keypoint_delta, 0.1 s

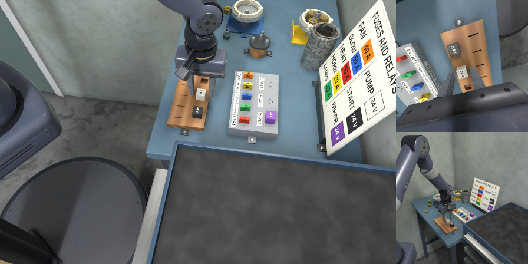R 1 561 491, -1 100 0, -99 -1 15, 39. Base. Camera 605, -1 84 55, 100 1 0

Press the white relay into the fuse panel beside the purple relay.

R500510500
